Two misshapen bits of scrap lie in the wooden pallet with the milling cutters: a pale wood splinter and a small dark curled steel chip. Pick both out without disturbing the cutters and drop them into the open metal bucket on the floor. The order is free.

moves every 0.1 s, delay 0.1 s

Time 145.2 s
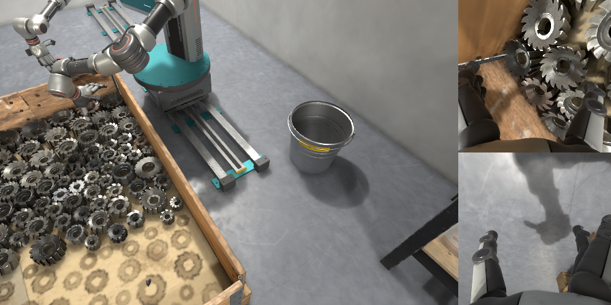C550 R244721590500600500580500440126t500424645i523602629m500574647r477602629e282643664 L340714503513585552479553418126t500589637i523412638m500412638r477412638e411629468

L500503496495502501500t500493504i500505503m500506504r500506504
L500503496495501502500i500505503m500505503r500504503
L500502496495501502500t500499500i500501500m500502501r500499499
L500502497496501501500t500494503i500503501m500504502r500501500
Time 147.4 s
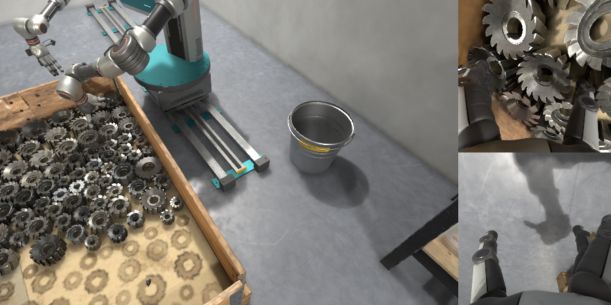C550 R244721590500600500580500440126t500424645i523602629m500574647r477602629e282643664 L341729499510593535474536411126t500582642i523420643m500420643r477419643e410633470

L500506500
L500502499
hold
L500500500
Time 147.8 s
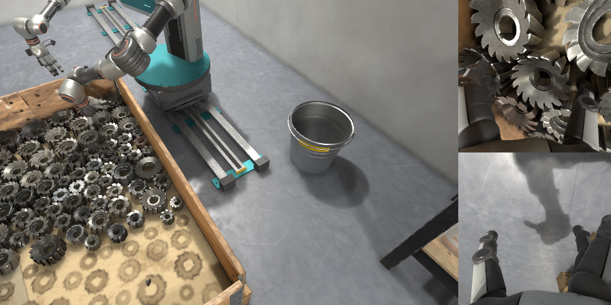C550 R244721590500600500580500440126t500424645i523602629m500574647r477602629e282643664 L341731499510593535474536411126t500582642i523420643m500420643r477419643e410634471

hold
hold
L500501500
hold
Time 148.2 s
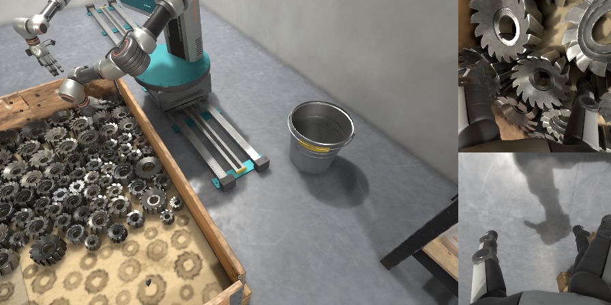C550 R244721590500600500580500440126t500424645i523602629m500574647r477602629e282643664 L341731499510593534474536410126t500582642i523420643m500420643r477419643e410634471

hold
hold
L500497501
L500491502
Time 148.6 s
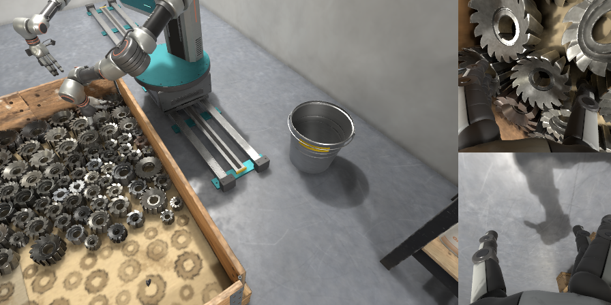C550 R244721590500600500580500440126t500424645i523602629m500574647r477602629e282643664 L341731499510593534474536410126t500582641i523420643m500420643r477419643e410634471

L500482501501498499500
L499474500502497499500
L498471500503497499500e503483491
L497473500503496499500
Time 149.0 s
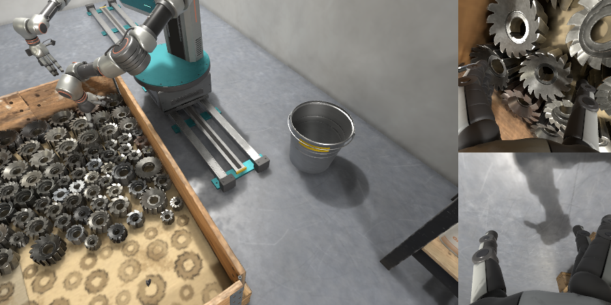C550 R244721590500600500580500440126t500424645i523602629m500574647r477602629e282643664 L341724500509593536476537410126t500582641i523420643m500420643r477419643e411631468

L494484501502491500500
L491494501501485500500
L489499501501482500500
L489500501501482500500
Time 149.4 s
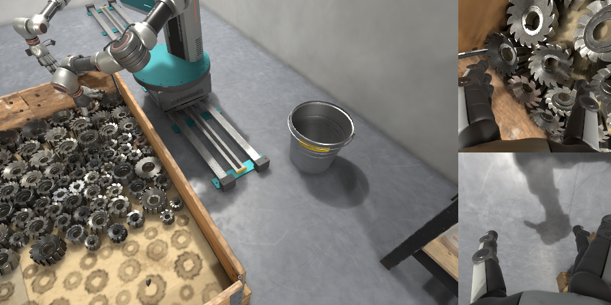C550 R244721590500600500580500440126t500424645i523602629m500574647r477602629e282643664 L338716500505592539489539409126t500582641i523420643m500420643r477419643e413627466

L490500500500482500500
L490499499500482501500e504498497
L490499498501482501500
L490500497501482501500
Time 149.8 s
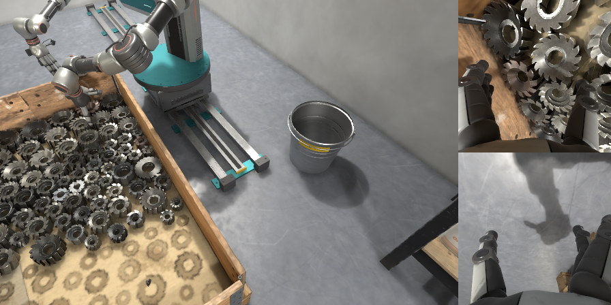C550 R244721590500600500580500440126t500424645i523602629m500574647r477602629e282643664 L333716500492592539518540410126t500582641i523420643m500420643r477419643e415627465

L490500497500482500500
L490499496500483500500
L490499495500483501500
L491499494500482501500e504499497
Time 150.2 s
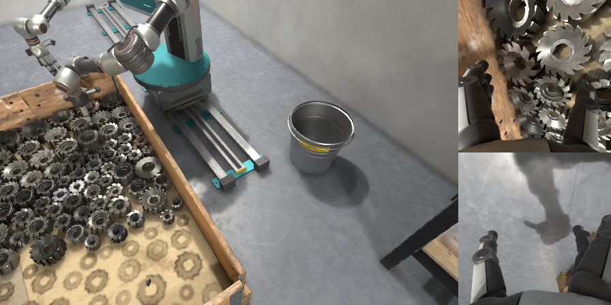C550 R244721590500600500580500440126t500424645i523602629m500574647r477602629e282643664 L328716499483591537538540417126t500582641i523420643m500420643r477419643e416628464

L492499494501482501500e503498497
L492499494501482501500e504500498
L492500493500482500500e504503500
L493500492500482500500
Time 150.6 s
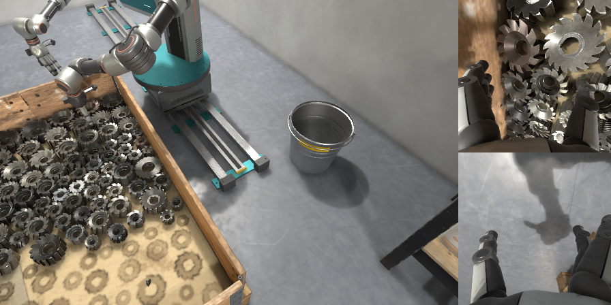C550 R244721590500600500580500440126t500424645i523602629m500574647r477602629e282643664 L324715496473591531559542431126t500582641i523420643m500420643r477419643e418627464

L493500492500482501500
L494500492500482501500
L495499491501482500500
L495499490501482500500
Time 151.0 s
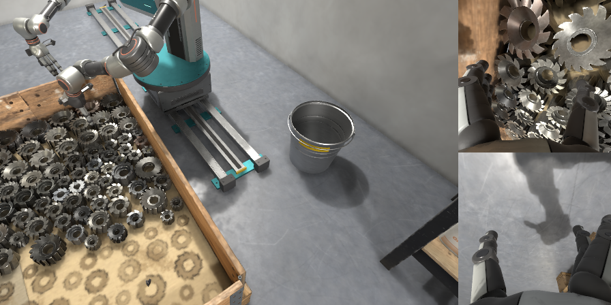C550 R244721590500600500580500440126t500424645i523602629m500574647r477602629e282643664 L321715492465591523576542450126t500582641i523420643m500420643r477419643e420630464

L495500490500482501500
L496500490500483501500
L498500490500483500500e504506501
L498500490499482500500e502507502
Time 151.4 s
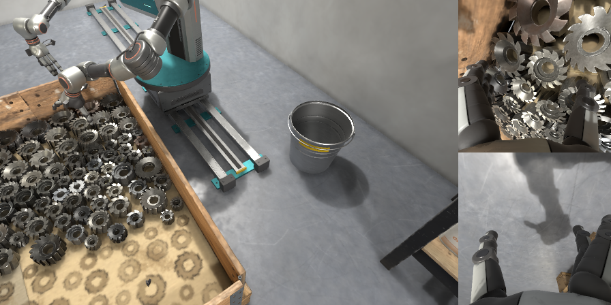C550 R244721590500600500580500440126t500424645i523602629m500574647r477602629e282643664 L319715488460590513586543473126t500582641i523420643m500420643r477419643e422633464

L498500491499482501500e504509503
L499500490500483501500
L500500490500483501500
L501501490500483500500
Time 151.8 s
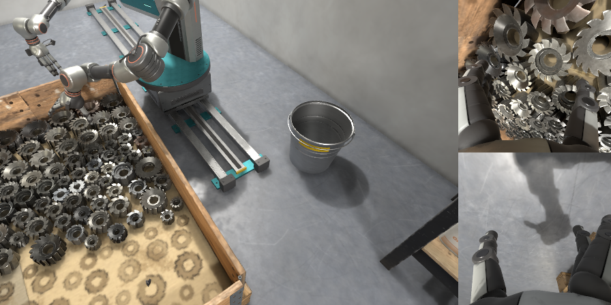C550 R244721590500600500580500440126t500424645i523602629m500574647r477602629e282643664 L318714482457590500590543500126t500582641i523420643m500420643r477419643e424638466

L501500490499483500500
L501500491499483501500
L502500491499482501500
L503500491500482500500
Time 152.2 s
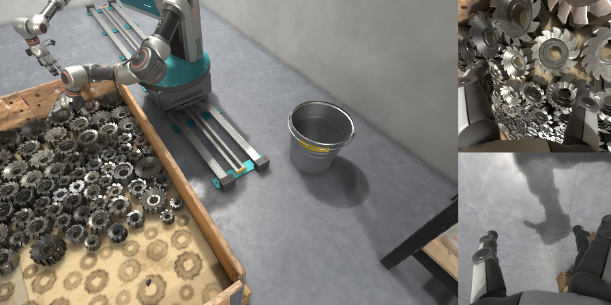C550 R244721590500600500580500440126t500424645i523602629m500574647r477602629e282643664 L318715478458590490588543520126t500582641i523420643m500420643r477419643e424641467

L503500491500483500500
L504500491499483500500e499505503
L505500492499483501500
L505499492499483501500
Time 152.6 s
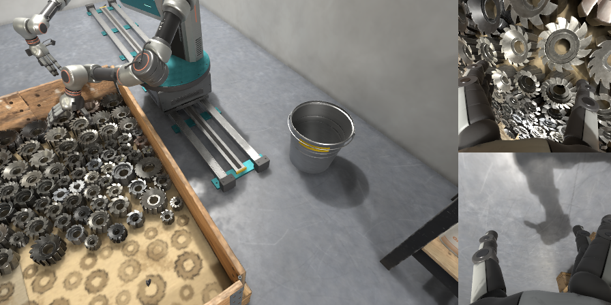C550 R244721590500600500580500440126t500424645i523602629m500574647r477602629e282643664 L320715474462590479579544543126t500582641i523420643m500420643r477419643e424645469

L506500492500483500500
L506501493500483500500
L506500494499483500500
L507500494499482500500
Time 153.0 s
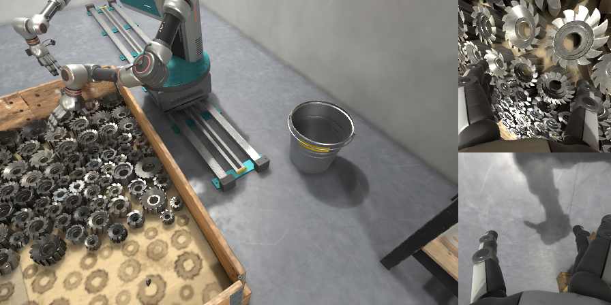C550 R244721590500600500580500440126t500424645i523602629m500574647r477602629e282643664 L323714470469590468562545564126t500582641i523420643m500420643r477419643e424649472

L508500494500482500500e497504505
L508500495500483500500e497502504
L508500496499483500500
L508500496499484500500
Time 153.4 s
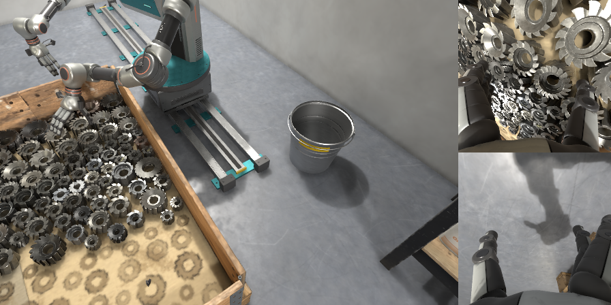C550 R244721590500600500580500440126t500424645i523602629m500574647r477602629e282643664 L326714467477589462545545577126t500582641i523420643m500420643r477419643e423650474

L507500497500487500500
L505500498500491500500
hold
L501500500500498500500
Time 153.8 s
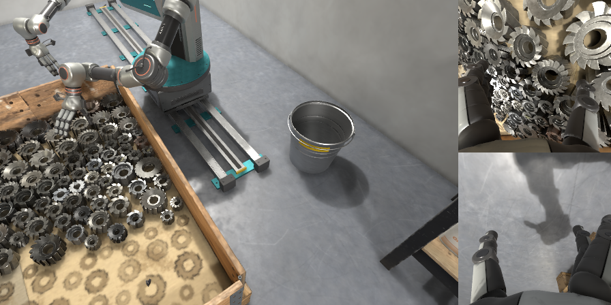C550 R244721590500600500580500440126t500424645i523602629m500574647r477602629e282643664 L330714466485589457529545585126t500582641i523420643m500420643r477419643e422652476

L500500500500499500500
hold
hold
hold
L501502500
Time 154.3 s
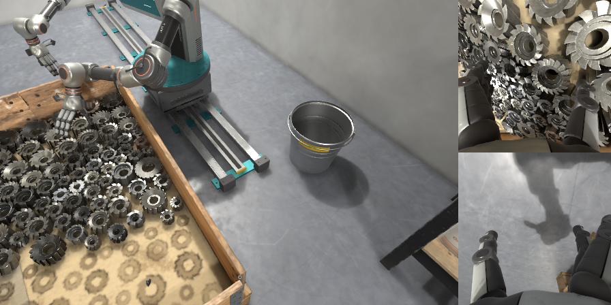C550 R244721590500600500580500440126t500424645i523602629m500574647r477602629e282643664 L330714466486589457528545585126t500582641i523420643m500420643r477419643e422653477

L502505499499500500500
L503509499499499500500
L504512499499498501500
L504513499
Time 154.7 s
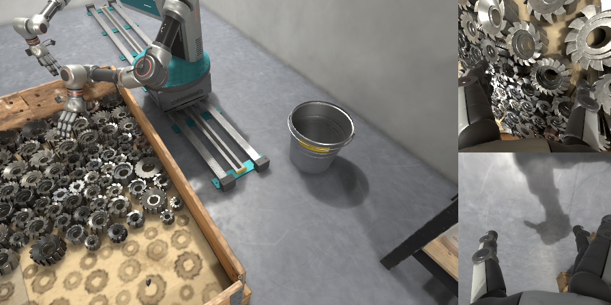C550 R244721590500600500580500440126t500424645i523602629m500574647r477602629e282643664 L331718466486589456526546585126t500582641i523420643m500420643r477419643e422654478

L503514499499499500500
L501514499e498502503
L501514499500499500500e498502502
L501514499
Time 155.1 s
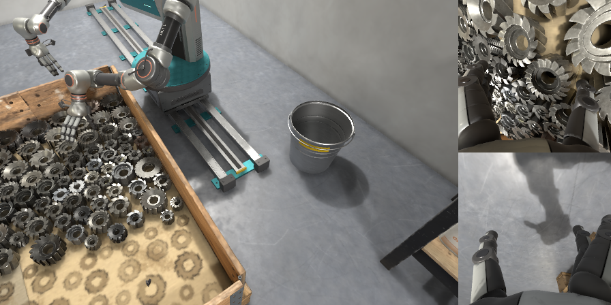C550 R244721590500600500580500440126t500424645i523602629m500574647r477602629e282643664 L332723465486588455525547585126t500582641i523420643m500420643r477419643e422656479

L502515500
L501510500
L500506500
hold
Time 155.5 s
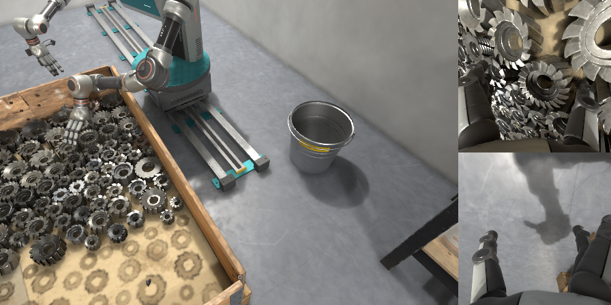C550 R244721590500600500580500440126t500424645i523602629m500574647r477602629e282643664 L332729465487588455525547585126t500582641i523420643m500420643r477419643e422658481

hold
hold
hold
hold
L500501500
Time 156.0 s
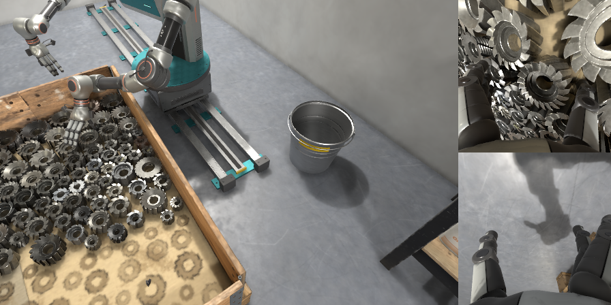C550 R244721590500600500580500440126t500424645i523602629m500574647r477602629e282643664 L332729465487588455525547585126t500582641i523420643m500420643r477419643e422658481

hold
hold
hold
hold
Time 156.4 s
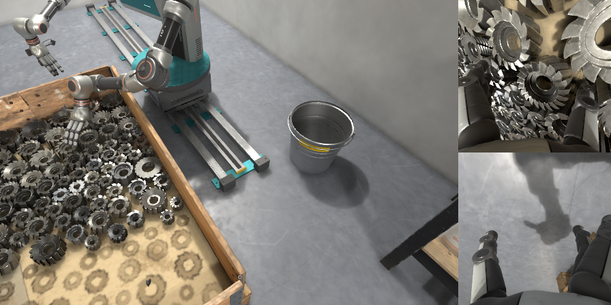C550 R244721590500600500580500440126t500424645i523602629m500574647r477602629e282643664 L332729465487588455525547585126t500582641i523420643m500420643r477419643e422658481

hold
hold
Lt500500499
L500501500
hold
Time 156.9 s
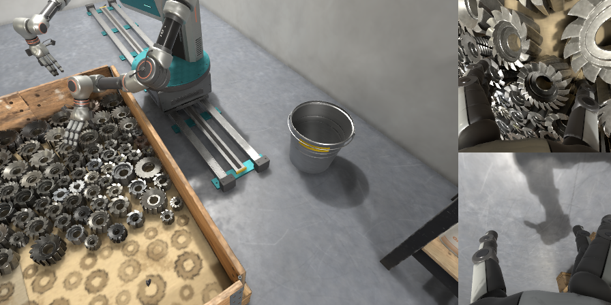C550 R244721590500600500580500440126t500424645i523602629m500574647r477602629e282643664 L332729465487588455525547585126t500582641i523420643m500420643r477419643e422658481

hold
hold
Lt500500501
hold
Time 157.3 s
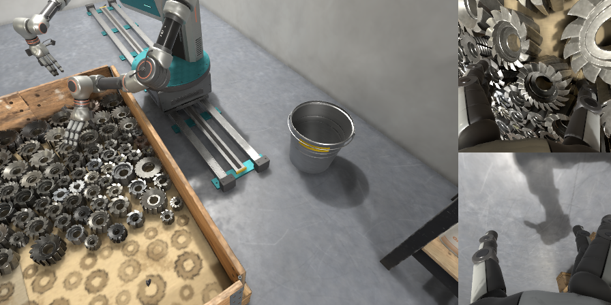C550 R244721590500600500580500440126t500424645i523602629m500574647r477602629e282643664 L332729465487588455525547585126t500582641i523420643m500420643r477419643e422658481

hold
L500501500
hold
hold
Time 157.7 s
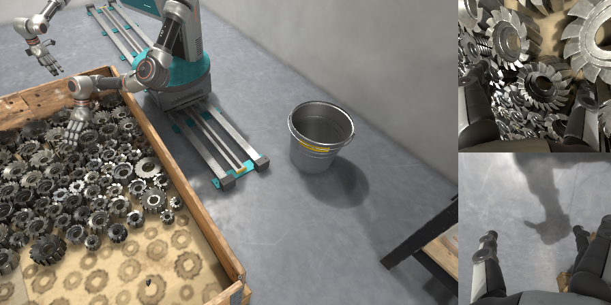C550 R244721590500600500580500440126t500424645i523602629m500574647r477602629e282643664 L332729465487588455525547585126t500582641i523420643m500420643r477419643e422658481

hold
hold
hold
hold
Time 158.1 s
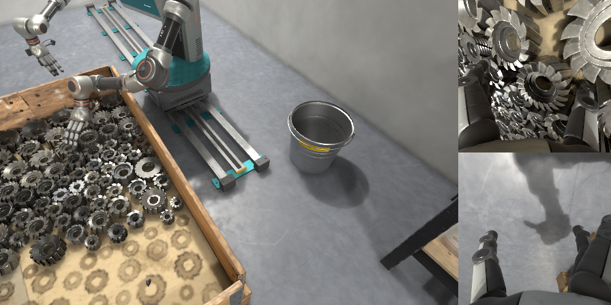C550 R244721590500600500580500440126t500424645i523602629m500574647r477602629e282643664 L332730465487588455525547585126t500582641i523420643m500420643r477419643e422658481

Lt500499500
hold
Lt500500499
hold
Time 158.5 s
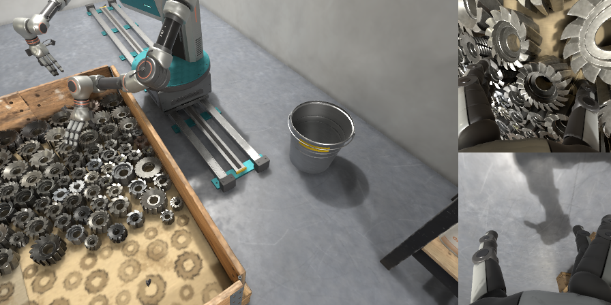C550 R244721590500600500580500440126t500424645i523602629m500574647r477602629e282643664 L332730465487589455525547585126t500582641i523420643m500420643r477419643e422658481

hold
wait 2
Lt500499501
hold
hold
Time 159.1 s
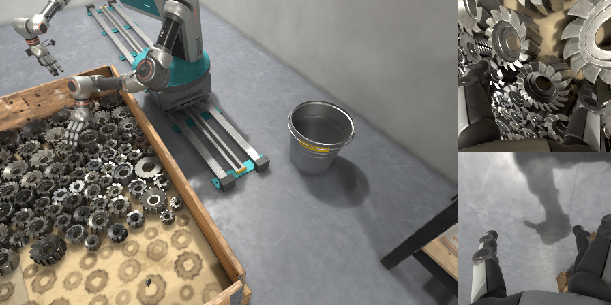C550 R244721590500600500580500440126t500424645i523602629m500574647r477602629e282643664 L332730465487588455525547585126t500582641i523420643m500420643r477419643e422658481

hold
hold
hold
hold
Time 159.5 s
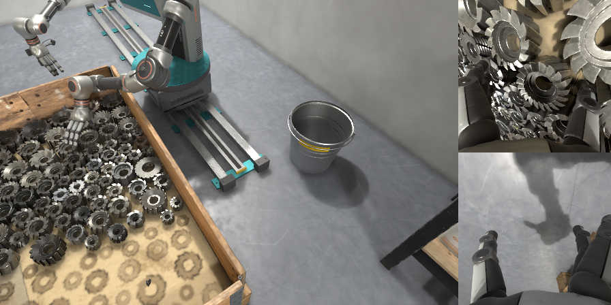C550 R244721590500600500580500440126t500424645i523602629m500574647r477602629e282643664 L332730465487588455525547585126t500582641i523420643m500420643r477419643e422658481

hold
hold
hold
hold
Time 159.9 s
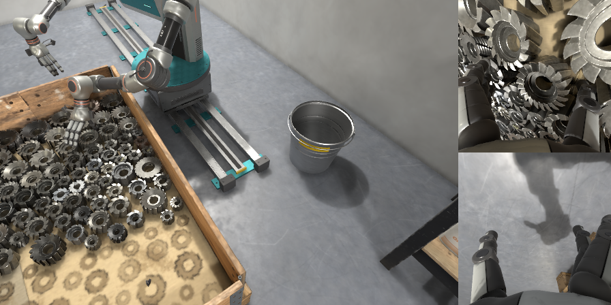C550 R244721590500600500580500440126t500424645i523602629m500574647r477602629e282643664 L332730465487588455525547585126t500582641i523420643m500420643r477419643e422658481

hold
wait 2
Lt500500501
hold
hold
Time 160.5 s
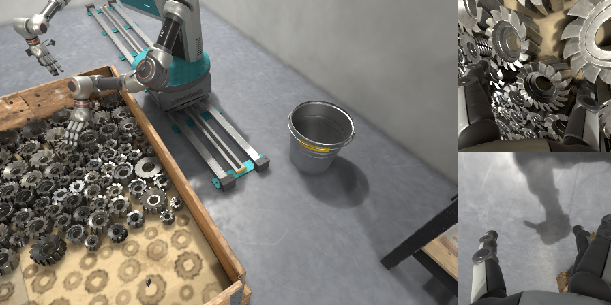C550 R244721590500600500580500440126t500424645i523602629m500574647r477602629e282643664 L332730465487588455525547585126t500582641i523420643m500420643r477419643e422658481

hold
Lt500499500
hold
hold
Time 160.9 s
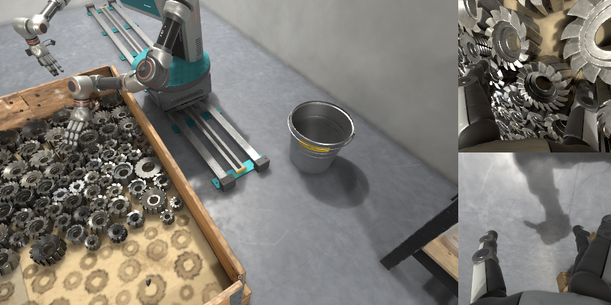C550 R244721590500600500580500440126t500424645i523602629m500574647r477602629e282643664 L332730465487589455525547585126t500582641i523420643m500420643r477419643e422658481

hold
Lt500499500
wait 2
L499500500
L498500500
L496500500
L496500500
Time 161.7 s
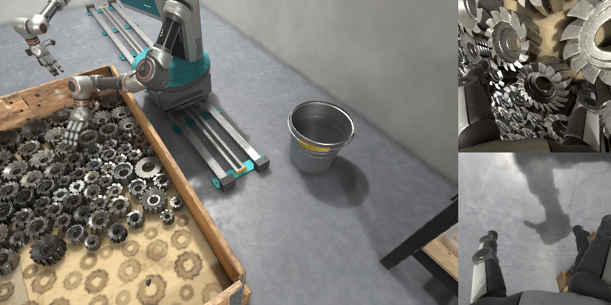C550 R244721590500600500580500440126t500424645i523602629m500574647r477602629e282643664 L332730465487588455525547585126t500582641i523420643m500420643r477419643e422658481

L497500500
L498501500
hold
hold
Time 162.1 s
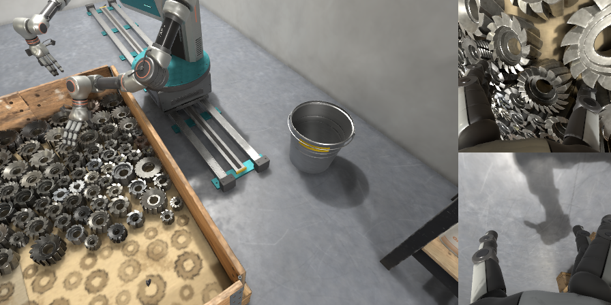C550 R244721590500600500580500440126t500424645i523602629m500574647r477602629e282643664 L330730465487588455525547585126t500582641i523420643m500420643r477419643e420658482

L500500500
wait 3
L500499500
L501497500
L504499500503500499500
L508503500507500498500t500501500
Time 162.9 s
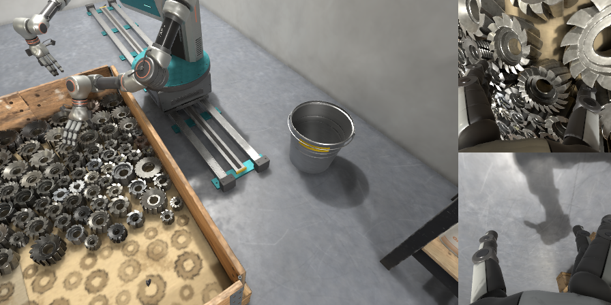C550 R244721590500600500580500440126t500424645i523602629m500574647r477602629e282643664 L331729465487588455525547585126t500582641i523420643m500420643r477419643e421658482

L509506500509500497500
L508506500509500497500
L506506500507500498500t500501499
L503505500504500499500t500503498
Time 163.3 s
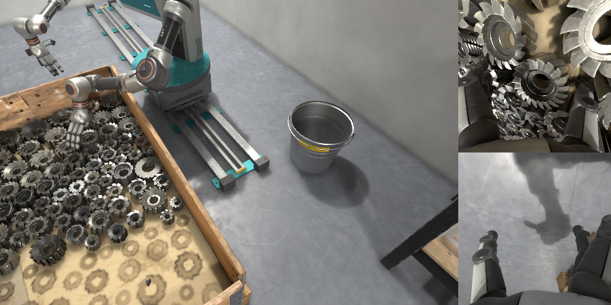C550 R244721590500600500580500440126t500424645i523602629m500574647r477602629e282643664 L334731465490593466526535590126t500580643i523420643m500420643r477419643e423657480

L502504501
L501503501501500500500t500504498
Lt500504498
Lt500504498
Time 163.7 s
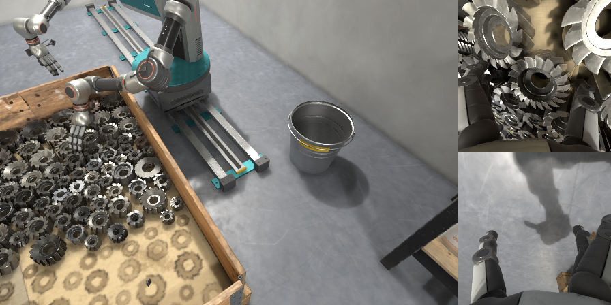C550 R244721590500600500580500440126t500424645i523602629m500574647r477602629e282643664 L335733465491595470526531591126t500581642i523420643m500420643r477419643e423657480

hold
hold
L499501500t500503498
Lt500503498
L500501500
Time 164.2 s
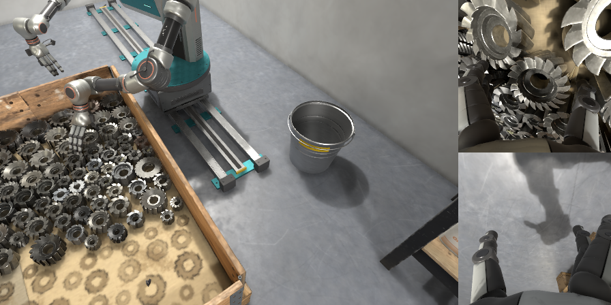C550 R244721590500600500580500440126t500424645i523602629m500574647r477602629e282643664 L335733465491595470527531591126t500583641i523420643m500420643r477419643e423657480

hold
hold
L500500499
Le498496497
L500500499501500500500
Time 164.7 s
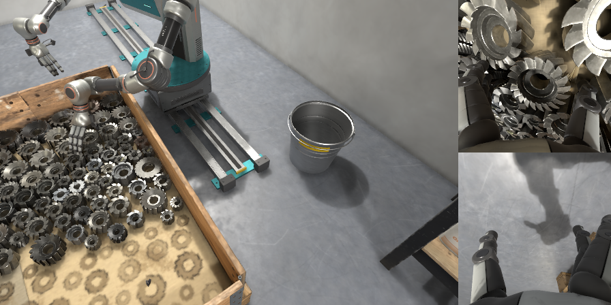C550 R244721590500600500580500440126t500424645i523602629m500574647r477602629e282643664 L335733465491595470526531591126t500583640i523420643m500420643r477419643e423658480

Lt500501500
L499500500500500500500t500499500
Lt500498501
Lt500496502
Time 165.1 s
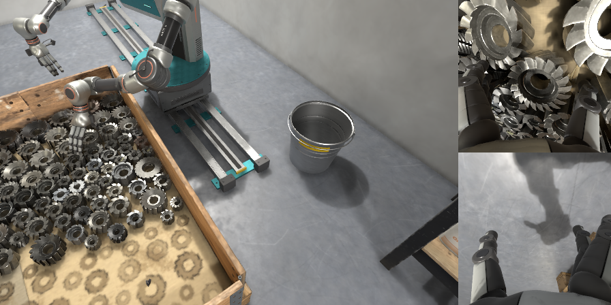C550 R244721590500600500580500440126t500424645i523602629m500574647r477602629e282643664 L335733465491595471526531591126t500585640i523420643m500420643r477419643e423656479

Lt500496502
hold
L500500499t500496502
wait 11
L500500500
L500499500
hold
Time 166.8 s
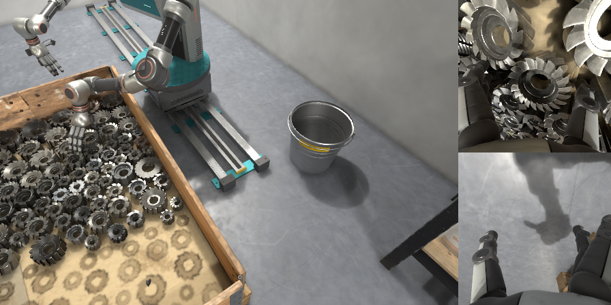C550 R244721590500600500580500440126t500424645i523602629m500574647r477602629e282643664 L335733465491595471526530591126t500580642i523420643m500420643r477419643e423656479

Lt500498501
hold
Lt500498501
Lt500497501
hold
Lt500498501
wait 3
L500501500499500500500
L501496500495500501500
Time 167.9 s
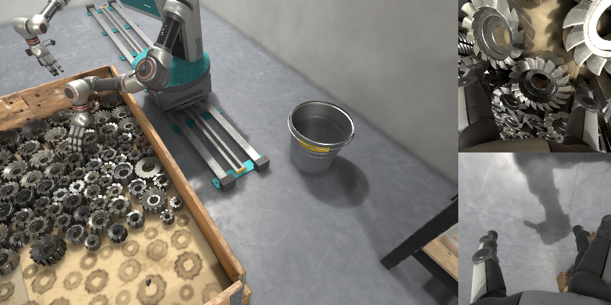C550 R244721590500600500580500440126t500424645i523602629m500574647r477602629e282643664 L335733465491595471526531591126t500578643i523420643m500420643r477419643e423656479

L501490501491500502500
L500489501490500503500t500498501
L500491501491500503500
L500493500493500502500
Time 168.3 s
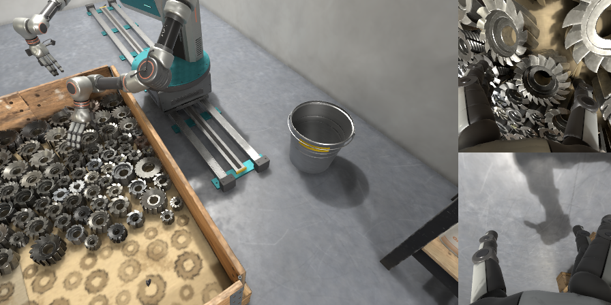C550 R244721590500600500580500440126t500424645i523602629m500574647r477602629e282643664 L335729465488591461525541588126t500577644i523420643m500420643r477419643e424657479

L500495500495500501500
hold
L500500499499500500500
hold
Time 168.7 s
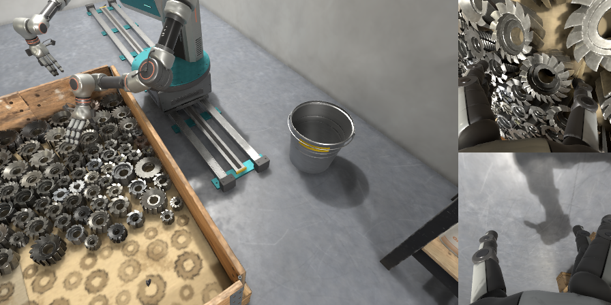C550 R244721590500600500580500440126t500424645i523602629m500574647r477602629e282643664 L335727464486588454524548584126t500576644i523420643m500420643r477419643e425657479

hold
hold
L500503501504500499500
L500507502507500498500
L500509502508500498500
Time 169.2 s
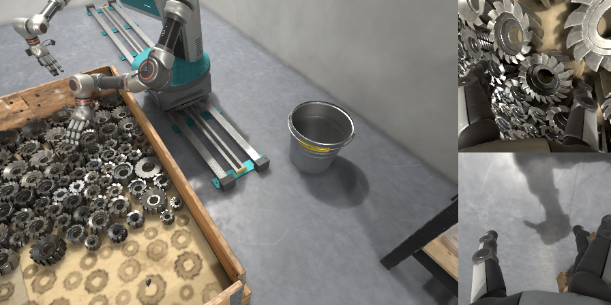C550 R244721590500600500580500440126t500424645i523602629m500574647r477602629e282643664 L335729465488590458525543587126t500576644i523420643m500420643r477419643e424657479

L500509503509500498500
L501507502506500498500
L501505501503500499500
L500503500
